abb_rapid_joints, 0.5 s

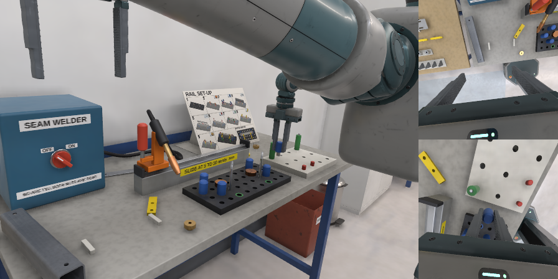R joints 86 56 -100 124 -100 81 -31, 486 -281 93, 0 0 -100, -99 -17 0, 28. L joints 160 77 -135 112 112 -108 32, 420 509 399, 0 0 -100, 0 -100 0, 128. Torso joints 774. Base. Camera -98 726 444, 67 -69 -28, -71 -71 6
T_ROB_R: MoveAbsJ [85.7,56.3,-99.6,124.3,-99.7,80.7,-30.6], vmax, fine, tool0;
T_ROB_R: g_MoveTo 27.5;
T_ROB_L: MoveAbsJ [160.3,77.0,-134.6,111.6,111.6,-108.0,32.3], vmax, fine, tool0;
T_ROB_L: g_MoveTo 128.0;
Set_torso [773.8];
Set_base [0.0,0.0,0.0];

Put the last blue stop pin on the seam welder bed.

T_ROB_R: MoveAbsJ [82.0,44.5,-98.9,122.2,-102.9,80.7,-20.4], vmax, fine, tool0;
T_ROB_R: g_MoveTo 17.6;
T_ROB_L: MoveAbsJ [160.4,77.0,-134.6,111.7,111.7,-108.0,32.4], vmax, fine, tool0;
